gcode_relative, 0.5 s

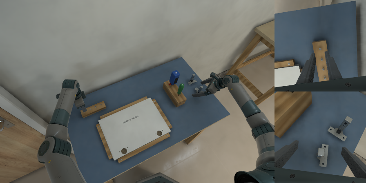R 663 -495 47, 43 29 -86, 56 -83 0, 128. L 751 316 87, 0 0 -100, 99 14 0, 28. Base. Camera 187 144 1086, 49 -17 -85, -32 -95 1

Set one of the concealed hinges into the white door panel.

T1 G91 G1 X0.0 Y0.0 Z0.0 A0.0 B0.0 C0.0 S76.5
